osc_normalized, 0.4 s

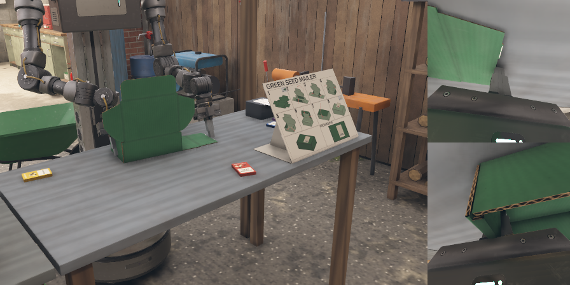R 535 -130 22, 42 -3 -91, 6 100 0, 9. L 551 271 15, 35 0 -94, 6 100 2, 0. Base. Camera 1937 -594 574, -79 50 -34, 54 84 -2

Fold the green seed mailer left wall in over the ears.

[0.000, 0.000, 0.000, 0.000, 0.000, 0.000, 0.88, -0.001, -0.034, 0.171, -0.063, 0.009, 0.001, 1.00, 0.000, 0.000, 0.000]
